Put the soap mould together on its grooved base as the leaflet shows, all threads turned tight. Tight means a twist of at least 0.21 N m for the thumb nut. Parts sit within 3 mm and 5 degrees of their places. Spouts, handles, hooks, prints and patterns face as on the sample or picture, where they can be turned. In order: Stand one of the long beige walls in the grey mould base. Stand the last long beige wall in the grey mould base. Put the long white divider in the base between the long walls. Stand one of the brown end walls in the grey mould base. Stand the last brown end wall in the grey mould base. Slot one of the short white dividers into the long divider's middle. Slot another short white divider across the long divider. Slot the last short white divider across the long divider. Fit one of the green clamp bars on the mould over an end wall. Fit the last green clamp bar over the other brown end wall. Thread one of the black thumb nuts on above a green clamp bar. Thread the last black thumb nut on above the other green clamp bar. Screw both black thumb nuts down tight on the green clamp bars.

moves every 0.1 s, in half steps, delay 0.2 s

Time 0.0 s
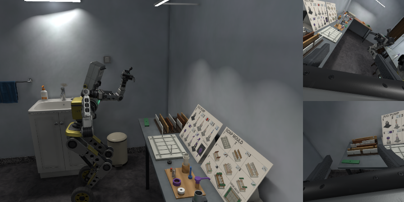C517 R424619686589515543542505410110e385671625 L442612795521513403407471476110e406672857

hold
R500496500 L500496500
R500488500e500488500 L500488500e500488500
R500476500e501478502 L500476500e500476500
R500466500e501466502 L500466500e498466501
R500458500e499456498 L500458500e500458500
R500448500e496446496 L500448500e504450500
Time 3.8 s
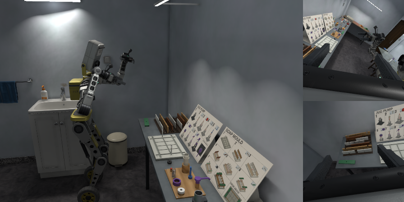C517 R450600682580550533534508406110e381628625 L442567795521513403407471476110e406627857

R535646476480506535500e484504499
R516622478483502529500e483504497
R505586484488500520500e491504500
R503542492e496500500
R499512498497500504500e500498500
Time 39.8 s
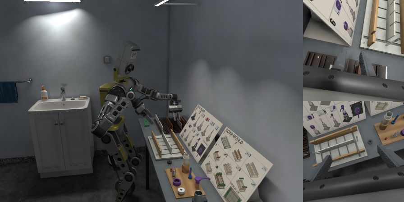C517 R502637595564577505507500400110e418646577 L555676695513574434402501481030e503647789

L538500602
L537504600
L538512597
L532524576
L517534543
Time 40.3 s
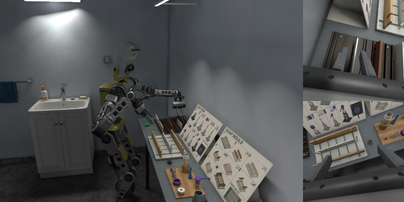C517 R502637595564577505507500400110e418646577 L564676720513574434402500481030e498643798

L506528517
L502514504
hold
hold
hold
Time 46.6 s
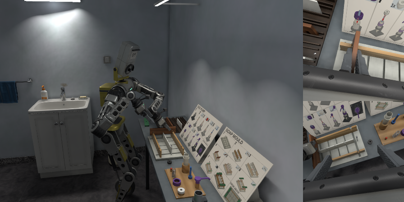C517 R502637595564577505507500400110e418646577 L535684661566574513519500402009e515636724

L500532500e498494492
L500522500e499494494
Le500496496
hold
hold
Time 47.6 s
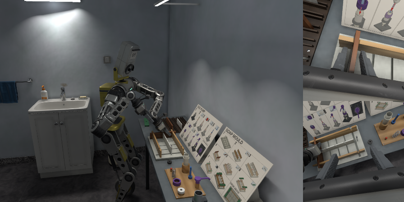C517 R502637595564577505507500400069e418646578 L536693661566574513519500402030e515634722

hold
R502500504 L498494501
R507506523500492500500 L500476500e508476498
R513512547499484498500 L500452500e513454495
R519518573499474498500 L499426498e514444497
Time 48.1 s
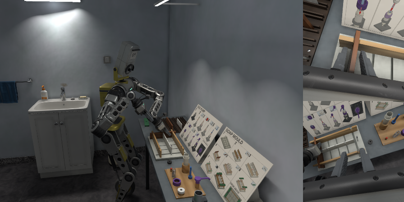C517 R502637597564577506510500400031e419645577 L536691661566574513519500402030e515632722

R525524593502468499500 L500406500e514438502
R527526603502464499500 L501398502e513426504
R527524598502466499500 L502402504e511428508
R520518571502474499500 L505430506500502500500e508446512
R514512545502484499500 L508462512500504500500
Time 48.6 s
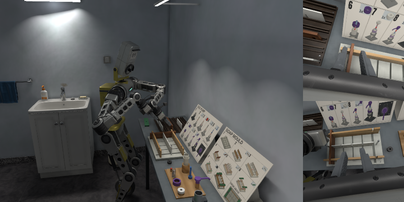C517 R509643621560576524537500407031e424636572 L535666661566574512518500402030e519614723

R511508535502488499500 L506476512500506500500
R508506534500488500500e512434483 L506476512500506500500e505464520
R506508530500490500500e511428486 L507474514500506500500
R506508530502490499500e520474495 L507474514500508500500
R511512544502486499500e548550507 L513480525501514502500
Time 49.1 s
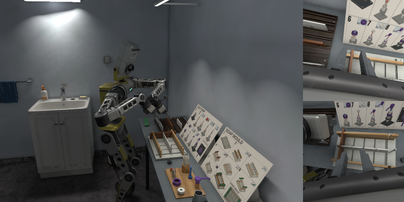C517 R512646631557576531549500413031e428620568 L537657664567574508513500401030e521605728

R516518568502478499500e584598525 L523488542501522502500
R521522586499470498500 L532496558500528500500
R524524596499466498500 L534498568500532500500
R525526602500464500500 L535498570501534502500
R525528602500464500500 L534500572501536502500e490508631
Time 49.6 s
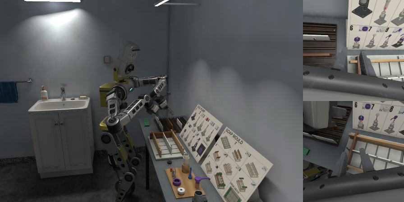C517 R516651651549575544567500426031e449640575 L544654677567574494491500400030e524601749

R525528602502464499500 L535502574500536500500
R523526603502464499500 L535502574500536500500
R523526603502466499500 L535500574501536502500
R523528603502466499500 L535500574501536502500
R524528600502464499500 L533500575501536502500
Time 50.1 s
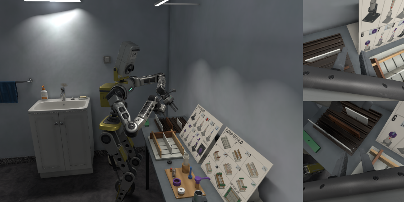C517 R523659679531575558588500453031e472652593 L553654697560575472458500409030e517603784

R524526600502464499500 L533500575501536502500e440498584
R524526600502464499500 L533500575500536500500e441498570
R523526598502464499500 L535500574500538500500e450502552
R523526598502466499500 L533500575502538499500
R525526597503466501500 L533500573502538499500
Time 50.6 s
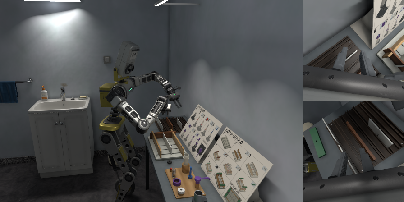C517 R529666707509574566599500486031e488654615 L563655718546576454430499429030e501604805

R524530596503466501500 L531502574503538501500
R521542586502470499500 L531502574503536501500
R517552570502476499500 L527500567500534500500
R512550541502486499500 L518500549500526500500
R507540514500494500500 L511500530500518500500
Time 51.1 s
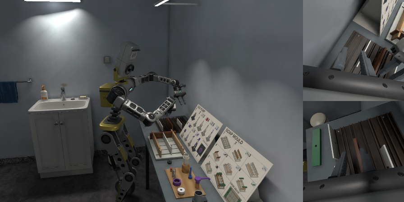C517 R535677731489574567599500516031e496651640 L571655738529576442411500455030e496608810

R502522499 L506498512
hold
R502500499 L500500500
hold
hold
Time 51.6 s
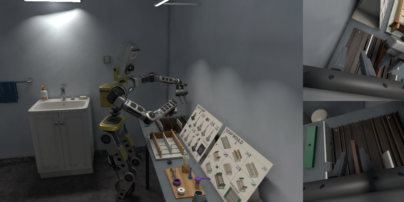C517 R536682733487574566598500519031e496651643 L573654742524576440407500462030e496609809

R500514500
R498528501
R498540501
R498544501
R500536500
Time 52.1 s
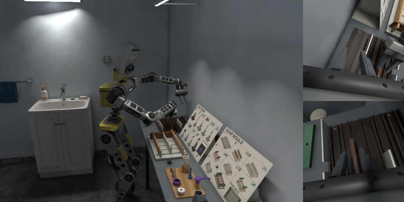C517 R536686733487574566598500519031e495652643 L573655742524576440407500462030e496609809

R500524500
R500512500
hold
hold
R500500500502500499470
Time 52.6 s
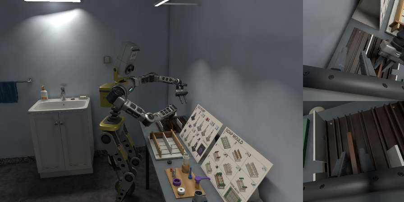C517 R535693733487574566598500519031e493655644 L573655742524576440407500462030e496609809

hold
hold
hold
R500496500
R500478500
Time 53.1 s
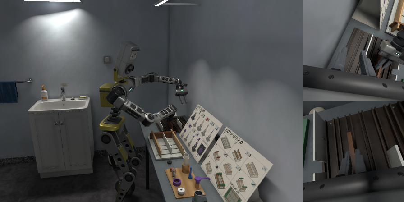C517 R535694733488573567598499519010e493655644 L573655742524576440407500462030e496609809

R500454500e505488497
R500426496498502501500e512480492
R501410488498504501500
R504418460500514500500
R508438431501524502500
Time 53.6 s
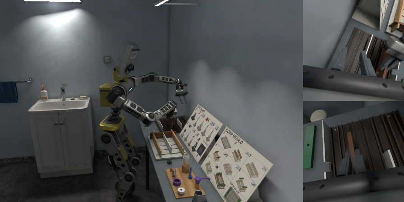C517 R535681733488574567598500518010e494652643 L573655742524576440407500462030e496609809

R510466410501532502500
R510488401500534500500
R510498396500536500500
R509500394500536500500e452518419
R511500394500536500500
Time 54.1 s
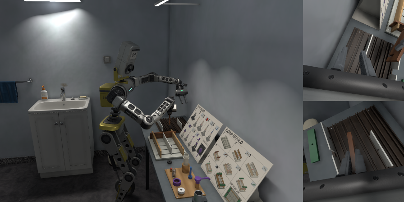C517 R538670708509573567599500488010e490653618 L573655742524576440407500462030e496609809

R511502394498536501500
R511502394498536501500
R511500394500536500500
R509500394500536500500
R511500394500536500500
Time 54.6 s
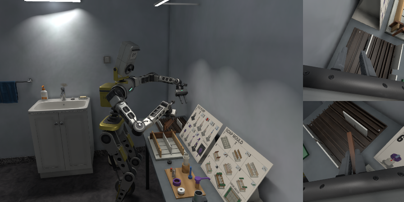C517 R541670679531573560589500454010e475654598 L573655742524576440407500462030e496609809

R510500392500536500500
R510500392500536500500
R508500393498536501500
R508500393498536501500
R509500390500536500500
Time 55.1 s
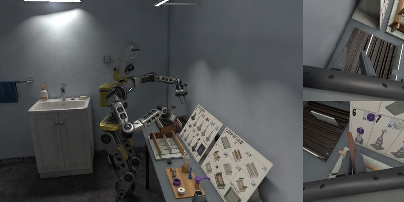C517 R544670649550573546568500427010e459650584 L573655742524576440407500462030e496609809

R509500390500538500500
R508500391500538500500
R508502391498536501500
R508502391498536501500
R507504398500534500500
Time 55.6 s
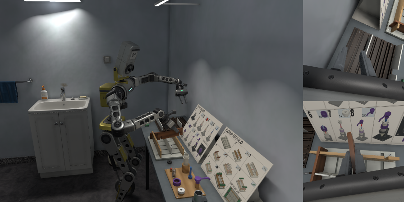C517 R546670619562574526539500408010e447643576 L573655742524576440407500462030e496609809

R503518422500526500500
R502530450500516500500
R502526477500508500500
R501518493
R498510501
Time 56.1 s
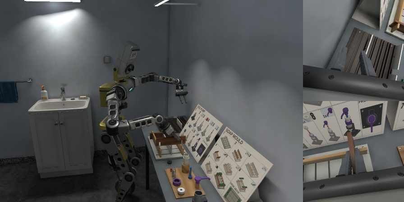C517 R547675600567573513519500402010e441640573 L573655742524576440407500462030e496609809

R498504501
hold
hold
R500504500
R500512500
R501518502
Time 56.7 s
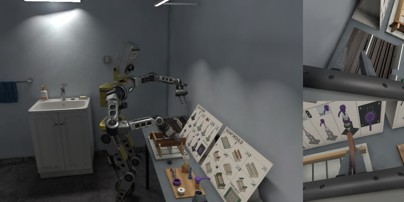C517 R547676600567574513519500402010e441641574 L573655742524576440407500462030e496609809

R501522502
R501532502
R499542503
R498546501
R499542498
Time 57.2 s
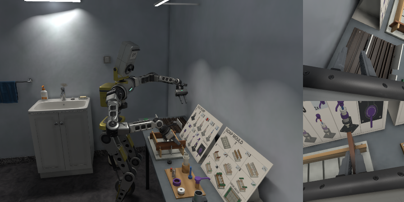C517 R547683601567574513519500402010e441643575 L573655742524576440407500462030e496609809

R500534500
R500524500
R500512500
hold
hold
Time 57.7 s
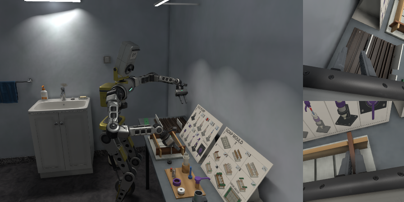C517 R547692601567573513519500402010e440647577 L573655742524576440407500462030e496609809

R500502500498500501516
hold
hold
hold
R500490500
R500470500
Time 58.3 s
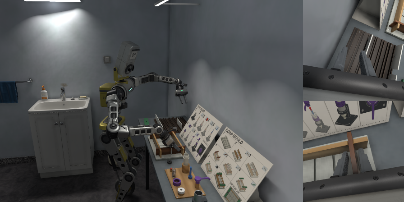C517 R547692601567574512519499402026e440647577 L573655742524576440407500462030e496609809

R499442507502498499500
R495422521502492499500
R490430543500484500500
R485460573498472501500
R481486590499466503500
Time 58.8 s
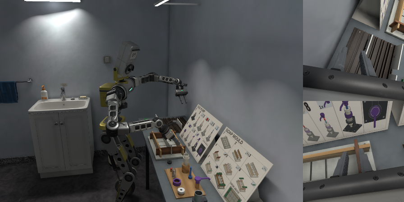C517 R546678606566573517525500403026e441642574 L573654742524576440407500462030e496609809

R479498596501464502500
R478500594500464500500
R476502595500464500500
R476500595500464500500
R476500595501464502500
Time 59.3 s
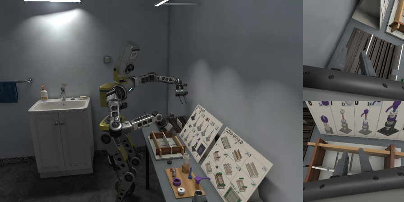C517 R541676628557574535552499415026e445644576 L573655742524576440407500462030e496609809

R476500595501462502500
R477500592500464500500
R477500592500464500500
R476500590498464501500
R476502590498464501500
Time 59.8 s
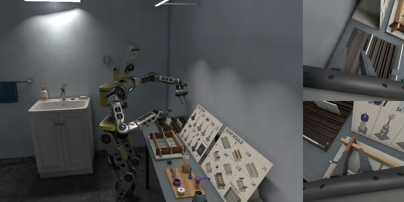C517 R533676657540574554580500441026e456652584 L573655742524576440407500462030e496609809

R474500591501464502500
R474500591501464502500
R476500590500464500500
R475500589500464500500
R474500590498464501500
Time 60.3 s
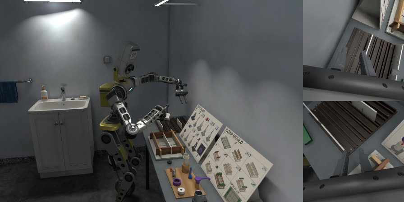C517 R527676680521575562595500468026e467656593 L573655742524576440407500462030e496609809

R474500590498464501500
R475500589500464500500
R476504586500466500500
R477512583500466500500
R482522565500474500500
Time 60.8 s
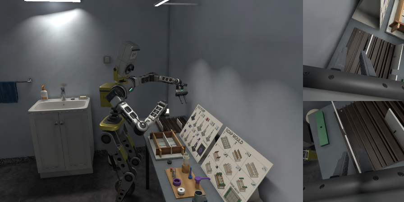C517 R520677707496576565600500505026e484657614 L573655742524576440407500462030e496609809

R489532537499486498500
R496528513
R499512503500498500500
R500502500
hold
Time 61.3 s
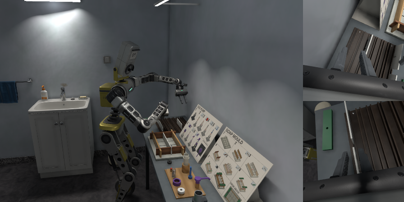C517 R517683716488576563598500519026e487658622 L573654742524576440407500462030e496609809

hold
R499514498
R501528497e485516501
R500540500
R500544500502500499500
R500538500
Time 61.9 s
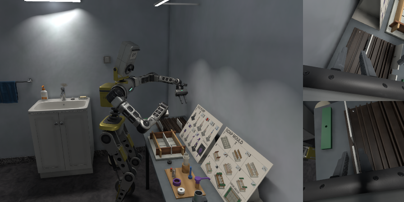C517 R517686716488576563598500519026e485660622 L573655742524576440407500462030e496609809

R500524500
R500512500
R500504500
hold
hold
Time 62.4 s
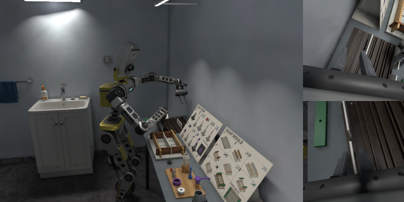C517 R517694716488576564598500519026e483663622 L573655742524576440407500462030e496609809

R500500500500500500475
hold
hold
hold
R500488500
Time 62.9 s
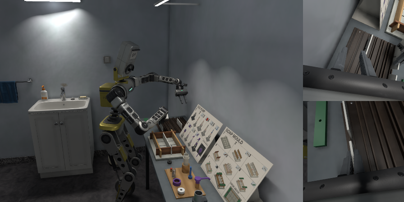C517 R517694716488576564598500519004e483663622 L573655742524576440407500462030e496609809

R500468500
R500440500
R501416497500502500500
R505410484500510500500
R511422463498520501500
R516448447498528501500
